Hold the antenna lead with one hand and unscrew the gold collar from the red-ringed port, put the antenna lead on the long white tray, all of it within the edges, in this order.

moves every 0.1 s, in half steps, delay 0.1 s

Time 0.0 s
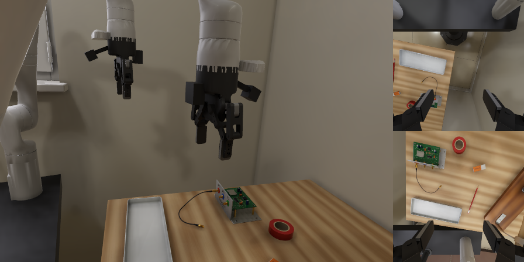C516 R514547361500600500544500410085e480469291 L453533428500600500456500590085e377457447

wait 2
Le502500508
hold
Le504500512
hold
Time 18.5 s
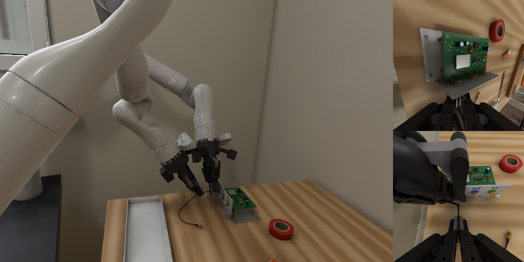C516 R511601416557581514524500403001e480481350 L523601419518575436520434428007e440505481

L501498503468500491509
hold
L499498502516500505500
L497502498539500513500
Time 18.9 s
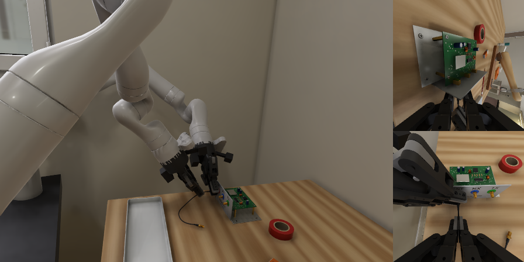C516 R511601416557581514524500403001e480481350 L523601420521561424516421441016e440509488

L500494493551500514500
L501496498555500514500
L503498499557500515500
L502496497558500516500
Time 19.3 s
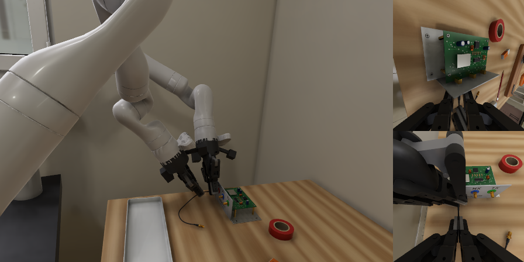C516 R511601416557581514524500403001e480481350 L523601419513586451523449417016e441500462

L502498497557500515500
L501500498553500513500
L501502498549500513484
L501500496538500511500
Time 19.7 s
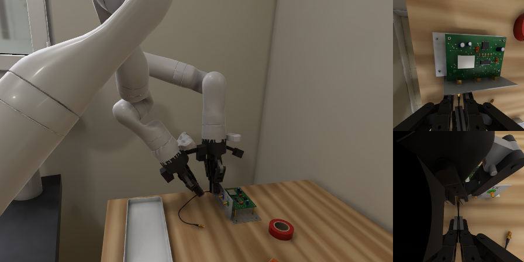C516 R511601416557581514524500403001e480481350 L523600419503599488527487405016e445507438

L499500497524500506500
L500502500501500498500
L500504500476500494500
L499500502457500489500
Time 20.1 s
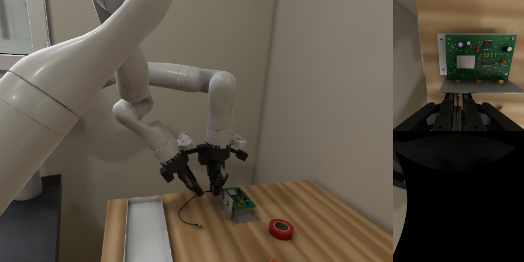C516 R511601416557581514524500403001e480481350 L523600419501600498527497404008e445507437

L499502502449502486500
L500502500445502486500
L500502500444500487500
L498502499447500487500
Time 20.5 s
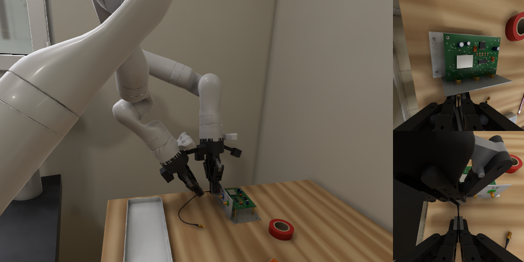C516 R511601416557581514524500403001e480481350 L523600419512590459524457413007e440500463

L498502499448500485500
L498502499449500486500
L498502499456500491510
L500500500473500494509e503540554
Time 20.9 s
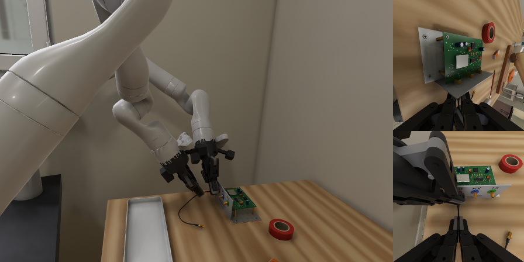C516 R511601416557581514524500403001e480481350 L523601419521566428518425437007e439509488

L499500497496502499500
L499500497526502507500
L499500497546500513500
L502494497553500513500
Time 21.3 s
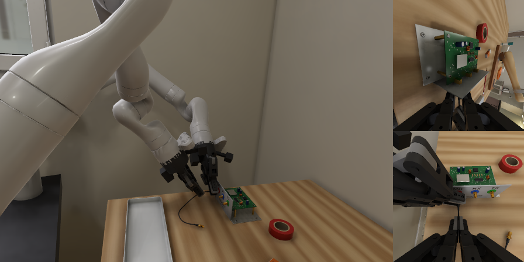C516 R511601416557581514524500403001e480481350 L523601419519569430518428433016e440504479

L501500503555500514500
L501498498557500515500
L502496497558500516500
L502498497555500514500
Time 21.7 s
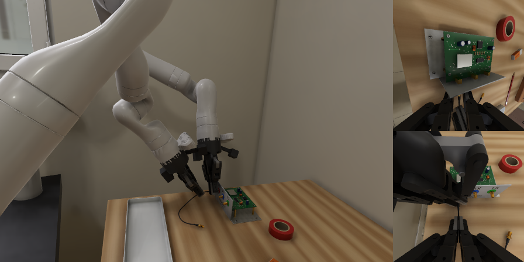C516 R511601416557581514524500403001e480481350 L523600419510592463525462411016e442500452

L503502499552500512500
L503502499547500512484
R500500500 L499500497535500508500
L498502499520498506500
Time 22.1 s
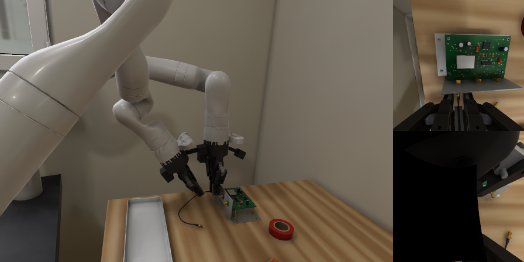C516 R511601416557581514524500403001e480481350 L523600418501600497526497404016e446510433

hold
L500502500503500502500
hold
hold
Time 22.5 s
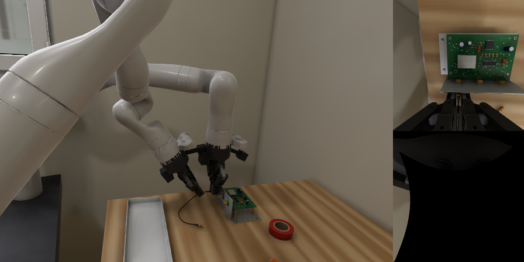C516 R511601416557581514524500403001e480481350 L523600418499600503527504404007e447513431

hold
hold
L500502500482500495500
L500502500464500489500
L499504502454500487500
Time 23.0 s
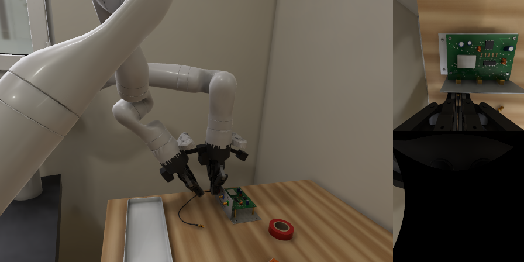C516 R511600416557581514524500403001e480481350 L523600419502600494527493404007e444505439

L500504500447502487500
L500504500445502486500
L498504499447500487500
L498504499448500488500
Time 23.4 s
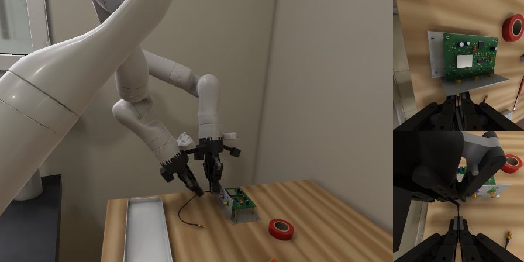C516 R511601416557581514524500403001e480481350 L523600419513588455523453415007e440499465

L499504497448500488500
L499504497449500486510
L499502497462500489509
L499502497482500495500
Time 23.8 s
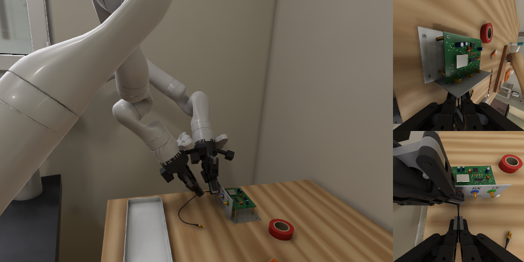C516 R511601416557581514524500403001e480481350 L523600419521563425517422439007e439510490

L501502496509502504500
L499502497536502511500
L502494497549500513500
L503496499555500514500
